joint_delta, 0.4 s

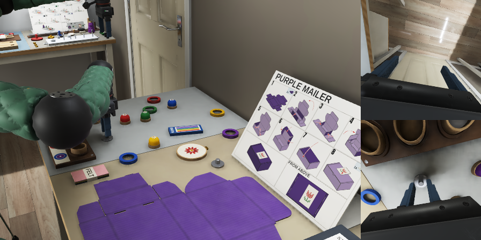R joints 90 56 -99 126 -96 83 -109, 612 -211 34, 0 0 -100, 0 100 0, 29. L joints 99 58 -89 95 95 -98 37, 810 416 232, 0 0 -100, 0 100 0, 110. Torso joints 550. Base. Camera 321 -1417 647, 39 81 -43, 90 -44 -1

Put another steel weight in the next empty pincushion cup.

R495499498499495497500500 B500500500
